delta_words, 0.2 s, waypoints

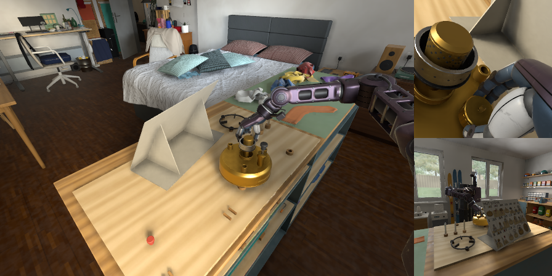R 150 459 621, -1 99 -17, -99 1 10, 29, tips 12 18 104, 20 60 106, 5 60 105, -8 34 50, -18 33 45. Base. Camera 573, -1 58 82, 100 1 0

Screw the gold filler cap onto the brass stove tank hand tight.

R right 1 cw 20 close 14t502515497i499492498m500492497r499500499l500500499 B500500500
